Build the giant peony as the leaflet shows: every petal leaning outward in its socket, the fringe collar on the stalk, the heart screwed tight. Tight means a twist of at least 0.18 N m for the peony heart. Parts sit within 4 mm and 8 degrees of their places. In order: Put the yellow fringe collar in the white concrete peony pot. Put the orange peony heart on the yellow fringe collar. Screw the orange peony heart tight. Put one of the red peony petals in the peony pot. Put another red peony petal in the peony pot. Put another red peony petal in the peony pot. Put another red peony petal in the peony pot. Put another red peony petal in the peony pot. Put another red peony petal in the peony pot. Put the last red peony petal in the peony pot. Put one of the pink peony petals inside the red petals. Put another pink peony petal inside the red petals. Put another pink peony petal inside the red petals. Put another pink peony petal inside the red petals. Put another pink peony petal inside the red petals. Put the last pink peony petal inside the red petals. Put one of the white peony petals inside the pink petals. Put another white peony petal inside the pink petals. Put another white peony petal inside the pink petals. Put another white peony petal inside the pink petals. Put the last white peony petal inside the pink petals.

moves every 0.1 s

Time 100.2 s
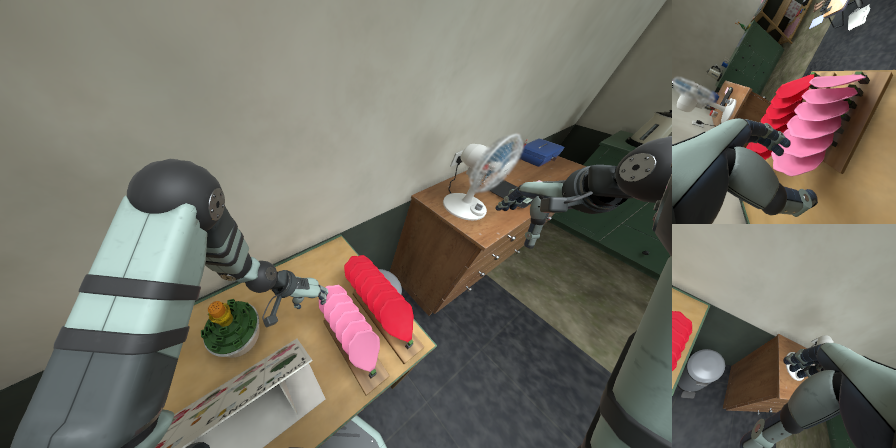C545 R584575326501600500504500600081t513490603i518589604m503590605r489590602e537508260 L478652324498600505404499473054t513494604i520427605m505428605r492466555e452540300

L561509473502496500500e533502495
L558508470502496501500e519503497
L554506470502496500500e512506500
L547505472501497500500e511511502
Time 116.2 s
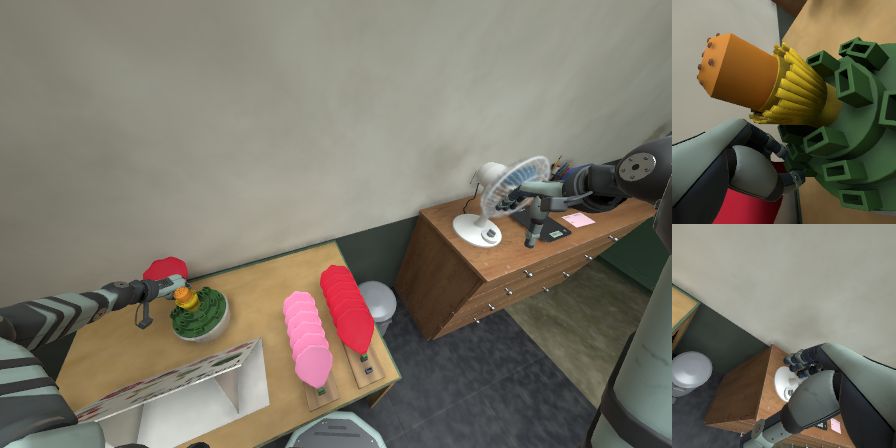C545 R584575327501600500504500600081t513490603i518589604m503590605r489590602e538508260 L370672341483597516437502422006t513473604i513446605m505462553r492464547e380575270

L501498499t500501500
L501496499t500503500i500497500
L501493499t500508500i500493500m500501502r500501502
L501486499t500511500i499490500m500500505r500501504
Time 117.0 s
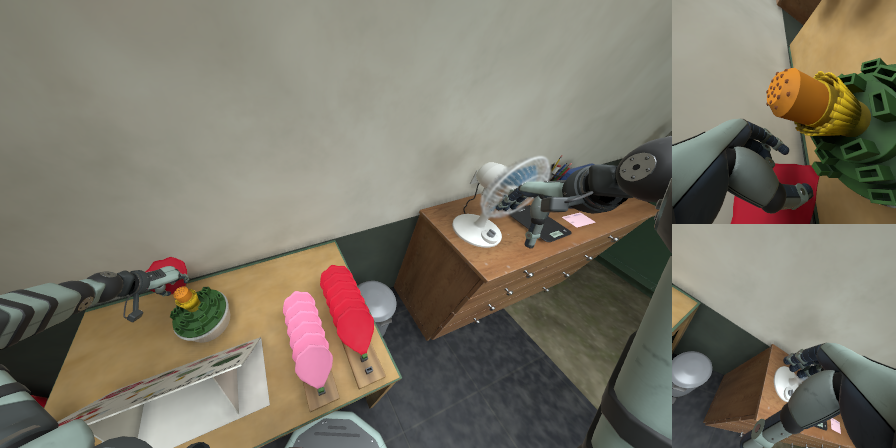C545 R584574326501600500504500600081t513490603i518589604m503590605r489590602e538508260 L370659341483597516437502422028t512488604i513433605m505463559r492466554e377566264

L502481510499501500500m500501503e503493504
L511491516e507497514
L523498519499502500500
L539499515500504500500
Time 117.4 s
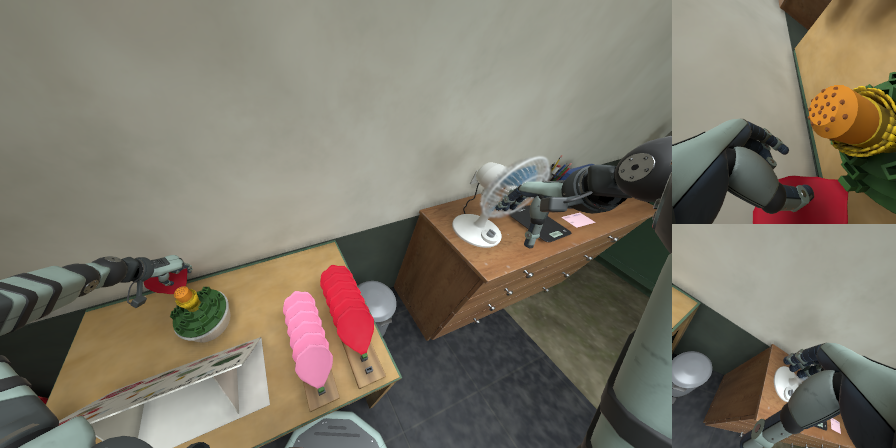C545 R585575327501600500504500600081t513490603i518589604m503590605r489590602e539508260 L375655347484598515436501423028t512489604i513432605m505464562r492466555e380564269

L554498508500506500500
L561498501499506499500
L564498497499506499500
L565499495499507499500e512492515
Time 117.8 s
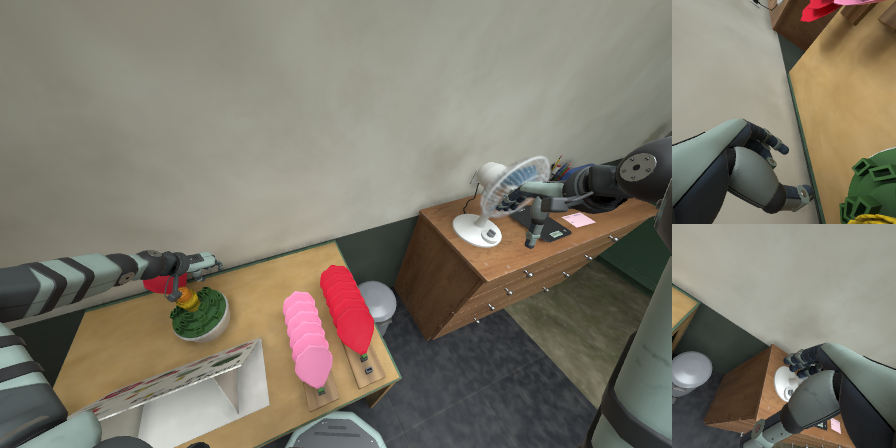C545 R584575326501600500504500600081t513490603i518589604m503590605r489590602e538508260 L400655349486598515429501429028t512489604i513432605m505464562r492466555e384559275

L564499493498507499500e513494516
L565500492498506499500
L565499493499506499500
L565499492499506499500
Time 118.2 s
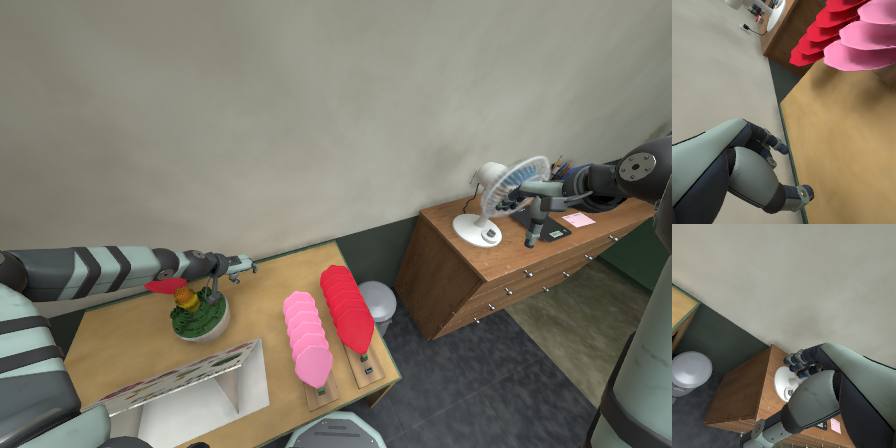C545 R584574326501600500504500600081t513490603i518589604m503590605r489590602e538508260 L429655347488598514423500437028t512489604i513432605m505464562r492466555e392556283

L565499491499506499500
L564500488499507499500e527500524
L564501485499507499500e530502524
L562503481498507499500e532502523
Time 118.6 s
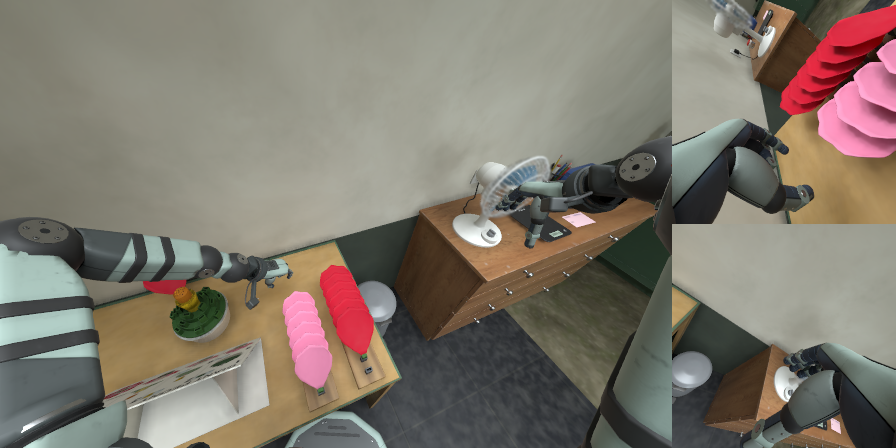C545 R584575326501600500504500600081t513490603i518589604m503590605r489590602e538508260 L457655342490599513417499445028t512489604i513432605m505464562r492466555e404555294

L561505477498507499500
L558506472499507499500
L556507468499506500500
L553509464499506500500
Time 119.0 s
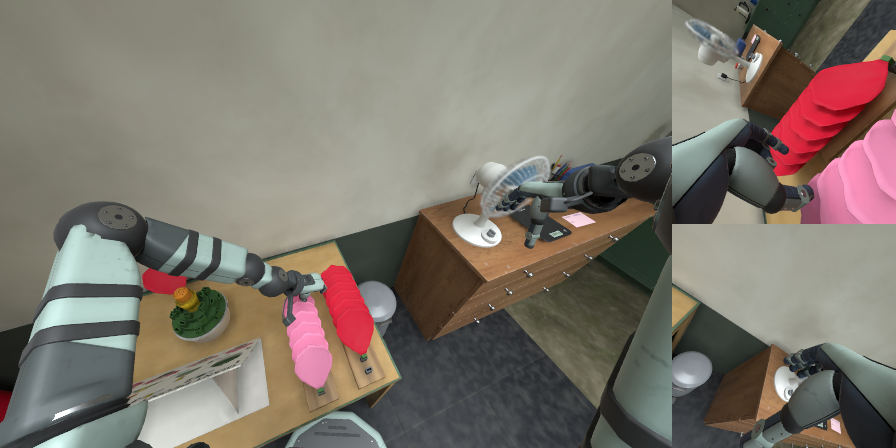C545 R584575326501600500504500600081t513490603i518589604m503590605r489590602e538508260 L483658331492599512412498453028t512489604i513432605m505464562r492466555e420557302

L551510461499506499500
L548510459499506499500e538514511
L546511457499505499500e541516509
L542511459498504499500e542515506
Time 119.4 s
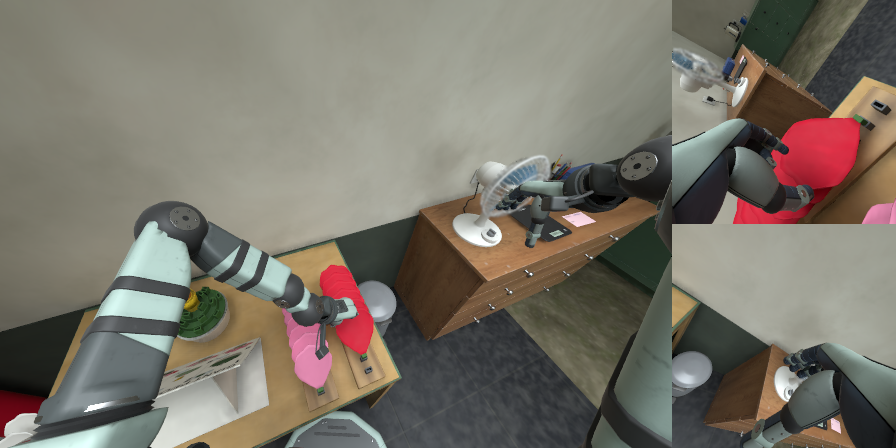C545 R584574326501600500504500600081t513490603i518589604m503590605r489590602e537508260 L504663313493599511408498461028t512489604i513432605m505464562r492466555e438562308

L537509464499504500500e539514503
L527506473500503500500e528513501
L517504482500502500500e519510500
L507502491e508505500
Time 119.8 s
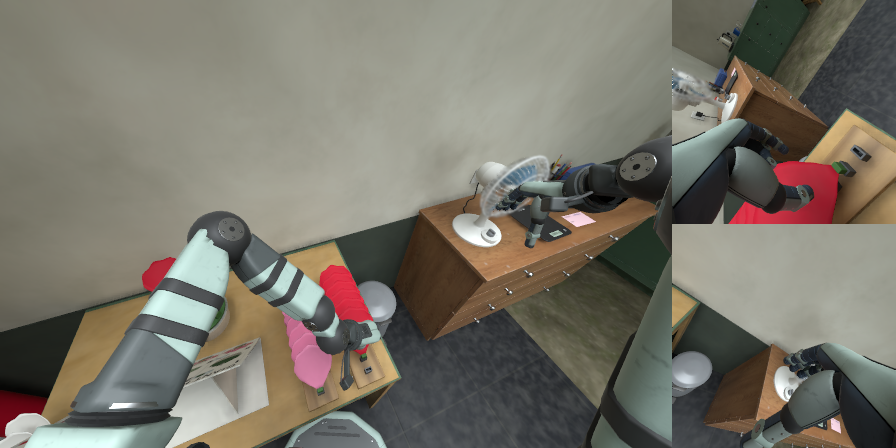C545 R584575326501600500504500600081t513490603i518589604m503590605r489590602e537508260 L517667301494599510406497465028t512489604i513432605m505464562r492466555e451568309

L501500497e503502500
hold
hold
hold
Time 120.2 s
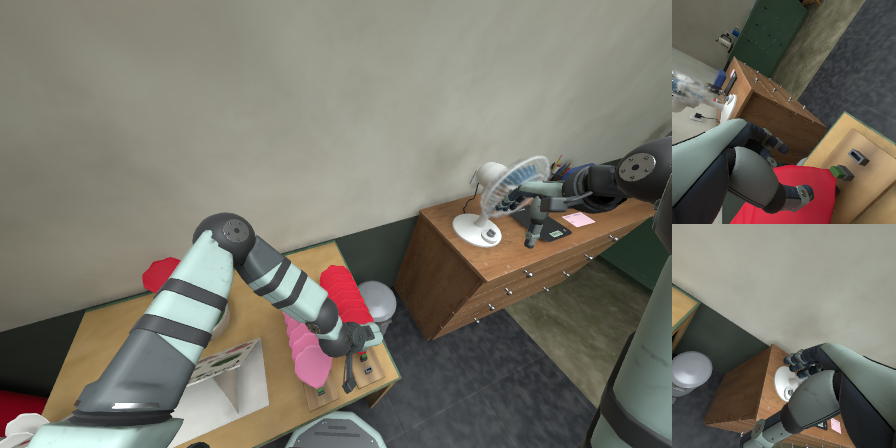C545 R584575326501600500504500600081t513490603i518589604m503590605r489590602e537508260 L518667301494599510406497466028t512489604i513432605m505464562r492466555e453568308

hold
L498500499
hold
L498500499
hold
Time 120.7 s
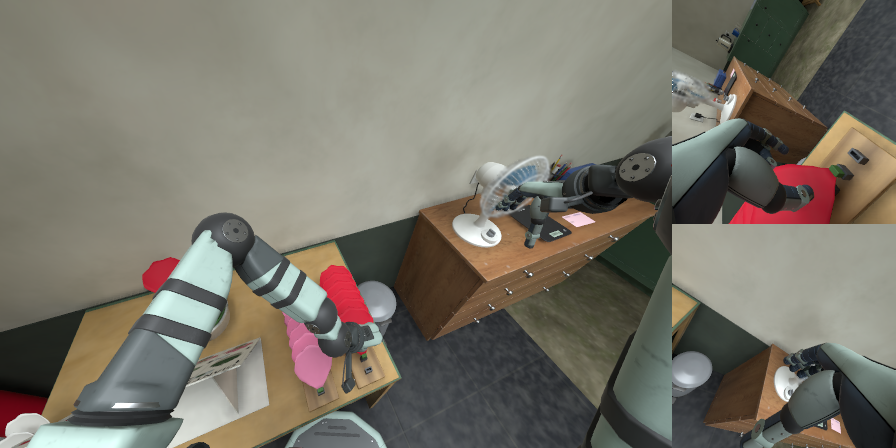C545 R584575326501600500504500600081t513490603i518589604m503590605r489590602e537508260 L517667301494599510406497466028t512489604i513432605m505464562r492466555e452568309

hold
hold
L500508498500500499500t500496500i500504500
L500518497t500495500i500505500
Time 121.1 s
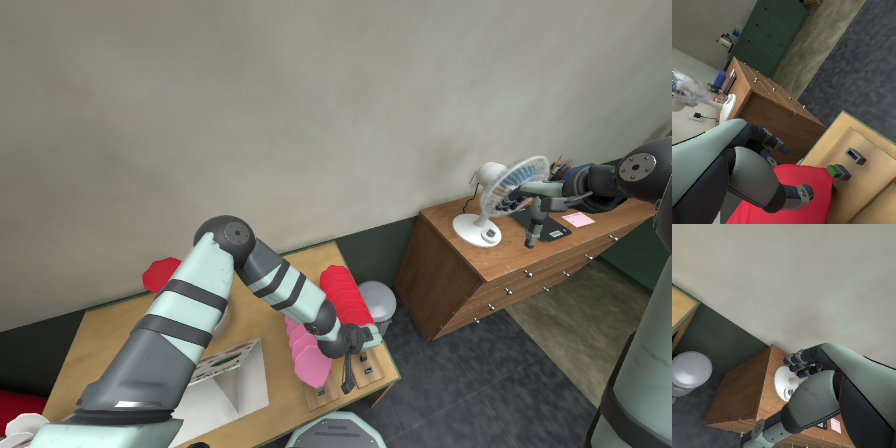C545 R584575326501600500504500600081t513490603i518589604m503590605r489590602e537508260 L517669301494599509406498466028t512488604i513433605m505464562r492466555e452570309

L500527498i500505500
L500533498t500496500i500505500
L499532498t500496500i500506500
L499528498i500506500
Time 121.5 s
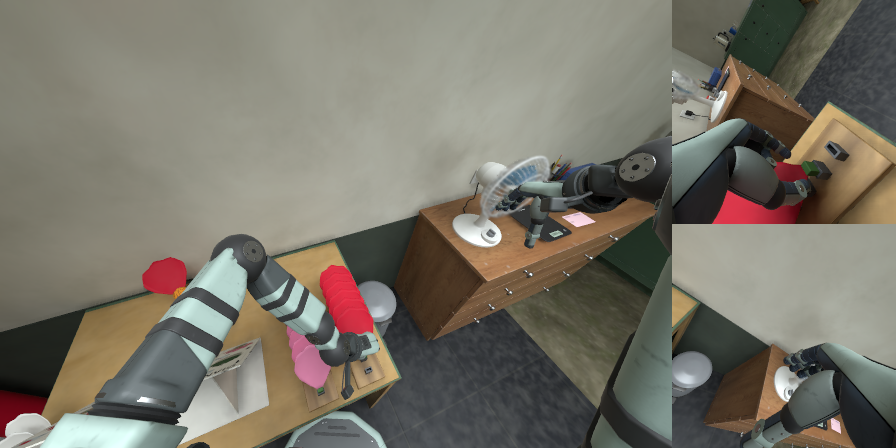C545 R584575326501600500504500600081t513490603i518589604m503590605r489590602e537508260 L517682300494599509406498466019t513483604i513439606m505464562r492466555e454581308

L499522498t500497500i500506500
L500515499t500497500i500506500e499516498
L500508499t500497500i500506500e497509499
L499502499499500499500t500496500i501506500
